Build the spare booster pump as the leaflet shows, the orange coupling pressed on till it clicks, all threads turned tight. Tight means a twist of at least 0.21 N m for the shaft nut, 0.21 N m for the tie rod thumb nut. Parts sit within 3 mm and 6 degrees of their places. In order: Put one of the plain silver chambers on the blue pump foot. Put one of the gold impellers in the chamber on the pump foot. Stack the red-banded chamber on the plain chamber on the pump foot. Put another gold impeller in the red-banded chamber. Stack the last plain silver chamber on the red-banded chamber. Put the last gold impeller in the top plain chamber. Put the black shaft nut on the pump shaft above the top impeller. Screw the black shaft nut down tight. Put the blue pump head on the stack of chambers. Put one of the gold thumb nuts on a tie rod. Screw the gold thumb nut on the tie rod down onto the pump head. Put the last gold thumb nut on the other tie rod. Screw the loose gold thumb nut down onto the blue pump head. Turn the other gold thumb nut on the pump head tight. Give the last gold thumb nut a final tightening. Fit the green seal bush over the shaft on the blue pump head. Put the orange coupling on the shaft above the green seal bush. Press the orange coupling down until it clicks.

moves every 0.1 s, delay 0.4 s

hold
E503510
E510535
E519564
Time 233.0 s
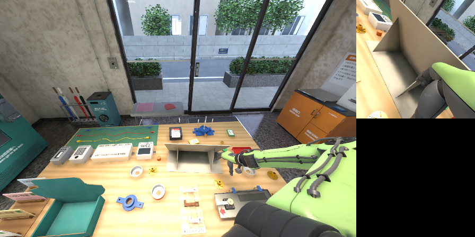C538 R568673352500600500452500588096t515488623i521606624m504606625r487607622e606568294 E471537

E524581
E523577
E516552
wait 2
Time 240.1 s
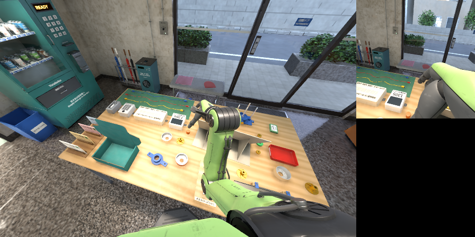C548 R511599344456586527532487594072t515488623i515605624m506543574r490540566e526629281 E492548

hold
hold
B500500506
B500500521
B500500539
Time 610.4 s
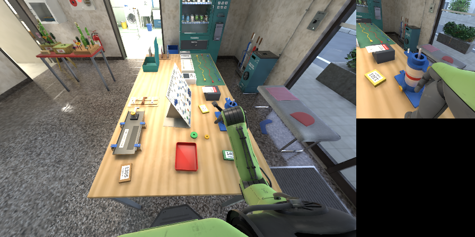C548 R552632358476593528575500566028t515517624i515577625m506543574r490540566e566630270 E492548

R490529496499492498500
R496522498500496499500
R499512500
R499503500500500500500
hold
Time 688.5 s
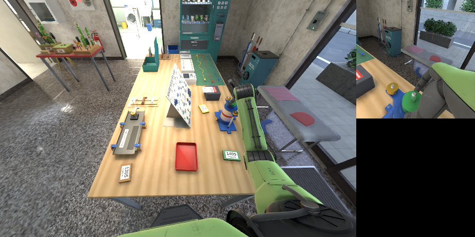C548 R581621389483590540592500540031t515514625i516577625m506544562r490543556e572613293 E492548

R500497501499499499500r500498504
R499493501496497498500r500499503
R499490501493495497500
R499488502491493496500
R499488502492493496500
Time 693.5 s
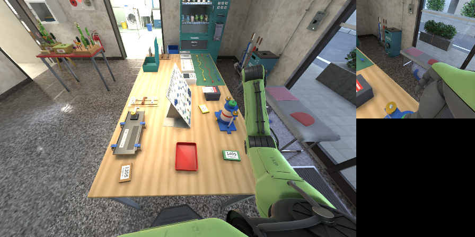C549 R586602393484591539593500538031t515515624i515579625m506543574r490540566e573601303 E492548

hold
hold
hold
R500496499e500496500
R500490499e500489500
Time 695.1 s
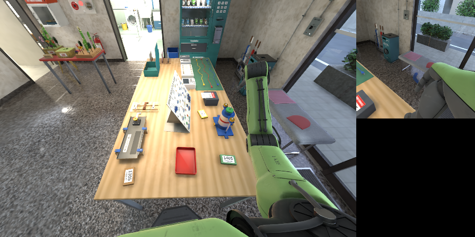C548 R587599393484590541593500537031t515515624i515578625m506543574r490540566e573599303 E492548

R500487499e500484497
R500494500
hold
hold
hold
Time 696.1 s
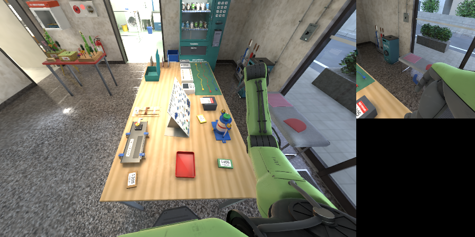C548 R587601393484590541593500537031t515515624i515578625m506543574r490540566e573601303 E492548

B452500499
B446500499
B444500500
B448500500
B458500500
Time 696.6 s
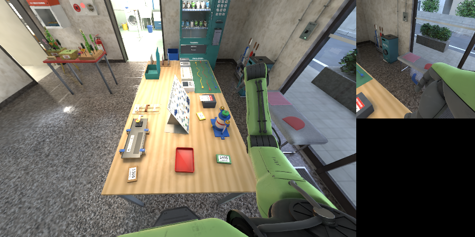C548 R587601393484590541593500537031t515515624i515578625m506543574r490540566e573601306 E492548

B471500500
B486500500
B498500503
B502500508
B501500516
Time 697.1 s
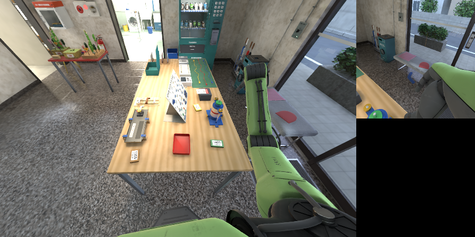C548 R587600394484589542593499537031t515515624i515578625m506543574r490540566e573601305 E492548

B500500522
B500500529
R499499499 B500500534
B500500540
R499501502 B500500546
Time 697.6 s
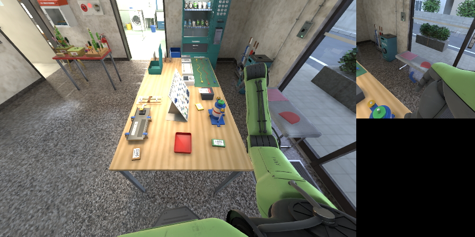C549 R587601393484590541593500537031t515515624i515578625m506543574r490540566e573601302 E492548

B500500552
B500500556
R498499499 B500500561
B500500565
B500500569
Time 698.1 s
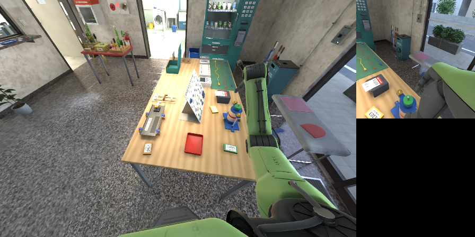C549 R587601393484590541593500537031t515515624i515578625m506543574r490540566e573601303 E492548

B500500573
B500500576
R499499500 B500500578
B500500581
B500500582
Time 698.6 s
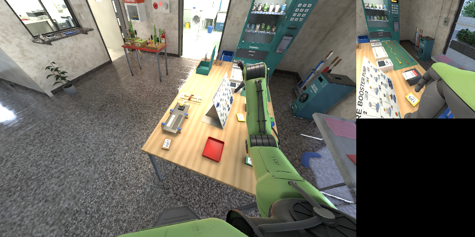C548 R586601393484590541593500537031t515515624i515578625m506543574r490540566e573601303 E492548

B500500584
B500500584
B500500584
B500500583
B500500582
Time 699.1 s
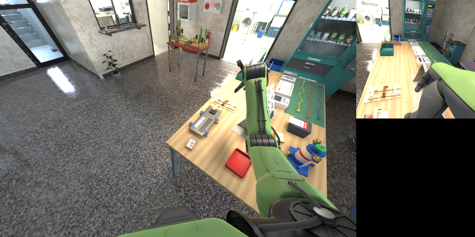C548 R586601393484590541593500537031t515515624i515578625m506543574r490540566e573601303 E492548

B500500581
B500500579
B500500576
B500500573
B500500569
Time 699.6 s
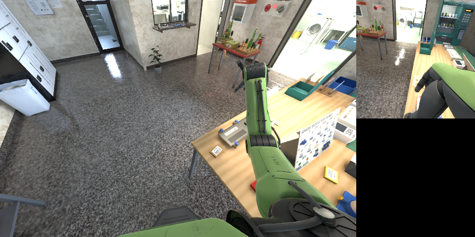C548 R586601393484590541593500537031t515515624i515578625m506543574r490540566e573601303 E492548

B500500565
B500500560
B500500556
B500500551
R500500499 B500500546
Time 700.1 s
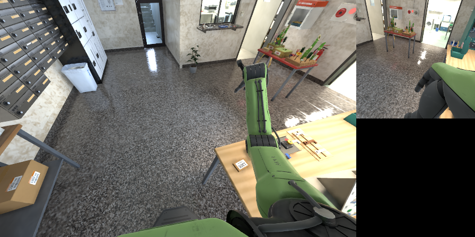C548 R586601393484590541593500537031t515515624i515578625m506543574r490540566e573601303 E492548

B500500539
B500500533
B500500527
R501499500 B500500521
B500500515
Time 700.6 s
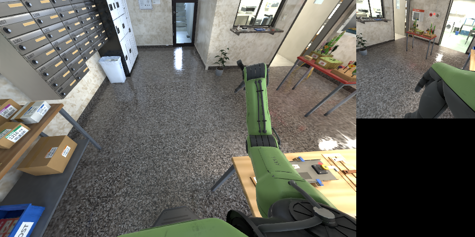C548 R587601393484590541593500537031t515515624i515578625m506543574r490540566e573601303 E492548

R501500500 B500500508
B501500502
B504500498
B508500495
B512500492
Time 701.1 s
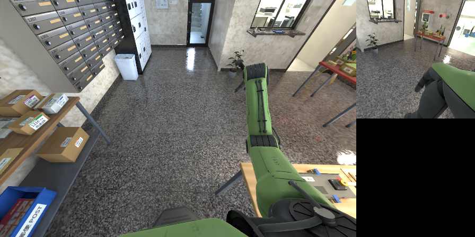C548 R587601393484590541593499537031t515515624i515578625m506543574r490540566e573601303 E492548

B516500489
B521500487
R500500500 B525500484
B528500482
B532499479
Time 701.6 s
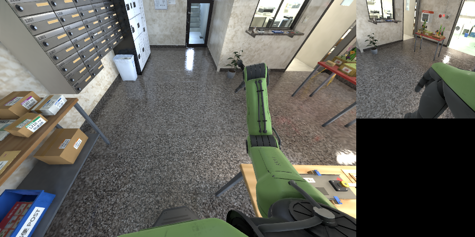C548 R587601393484590541593499537031t515515624i515578625m506543574r490540566e573601303 E492548

B536499477
B540499476
B544499475
B547499472
B550499470
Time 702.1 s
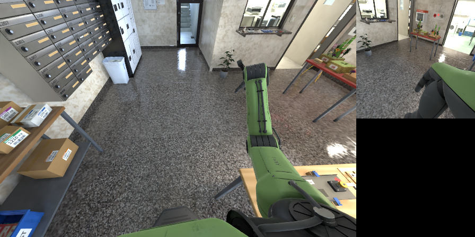C548 R587601393484590541593499537031t515515624i515578625m506543574r490540566e573601303 E492548

R501500500 B553498467
B556498465
B559498464
B561498464
B563498461
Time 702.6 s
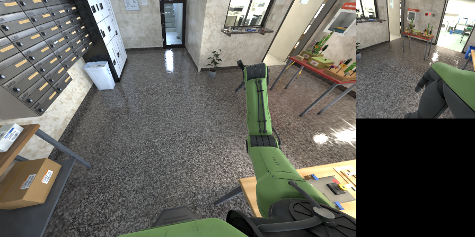C548 R587601393484590541593499537031t515515624i515578625m506543574r490540566e574601303 E492548

R501500500500500500500 B566497460
B568497458
R501501500 B569497459
B571497458
B572497457
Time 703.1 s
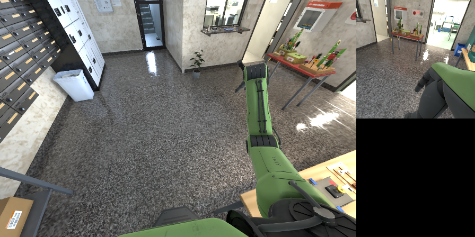C548 R587601393484590541593499537031t515515624i515578625m506543574r490540566e574601303 E492548

B573497456
B574497455
B575496455
B574496455
B574497456
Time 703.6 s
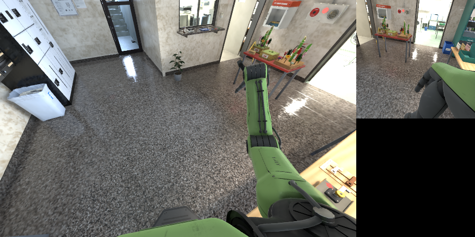C548 R587601393484590541593499537031t515515624i515578625m506543574r490540566e574601303 E492548

B574497457
B574497455
B574496455
B573497456
B571497458
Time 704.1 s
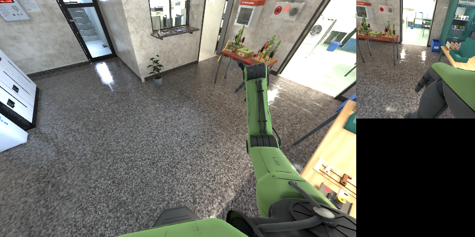C548 R587601393484590541593499537031t515515624i515578625m506543574r490540566e574601303 E492548

B569497458
B568497459
B567497461
B565497462
B562497463
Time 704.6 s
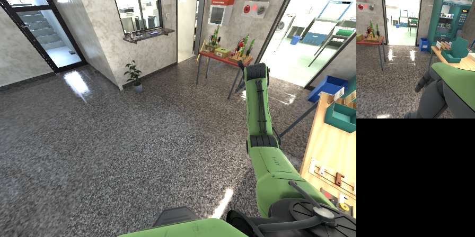C549 R587601393484590541593499537031t515515624i515578625m506543574r490540566e574601302 E492548

B559497465
B557498467
B554498470
B550498471
B548498472
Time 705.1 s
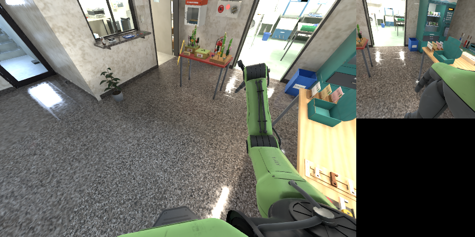C549 R587601393484590541593499537031t515515624i515578625m506543574r490540566e574601302 E492548

B545498475
R500499499 B541499478
B537499481
B533499483
R499499499 B529499485
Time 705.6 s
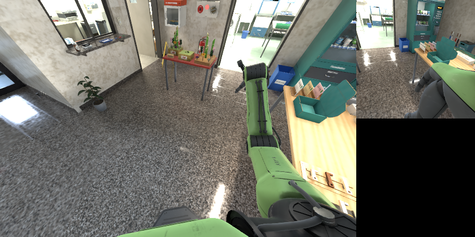C549 R587601393484590541593499537031t515515624i515578625m506543574r490540566e574601303 E492548

B525499488
B522500491
B518500493
B513500494
B509500495
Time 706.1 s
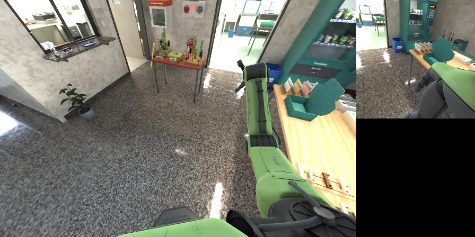C549 R587601393484590541593500537031t515515624i515578625m506543574r490540566e573601303 E492548

B505500496
hold
hold
hold
hold
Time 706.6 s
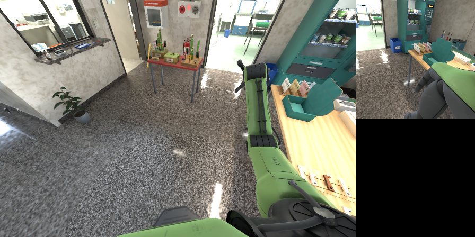C549 R587601393484590541593500537031t515515624i515578625m506543574r490540566e573601303 E492548

hold
hold
hold
hold
hold
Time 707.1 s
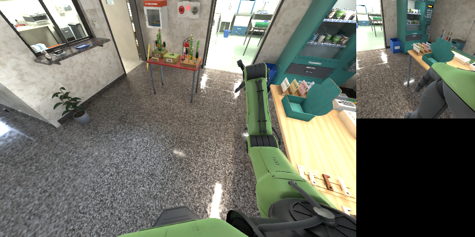C548 R587601393484590541593499537031t515515624i515578625m506543574r490540566e573601303 E492548

hold
B504500498
B508500494
B513500492
B517500490
B522500488
B526500485
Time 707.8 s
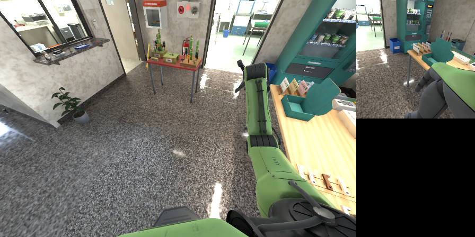C548 R587601393484590541593499537031t515515624i515578625m506543574r490540566e574601304 E492548

B530500482
B534499478
B538499475
R501501500 B542499473
B545499471
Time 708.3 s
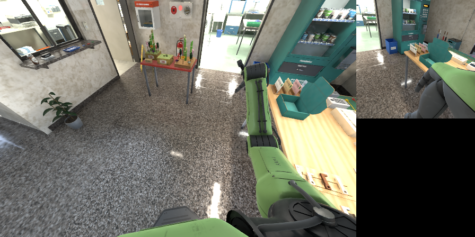C548 R587601393484590541593499537031t515515624i515578625m506543574r490540566e574601304 E492548

B549499467
B552499465
R501500501 B556498462
B559498460
B561498459
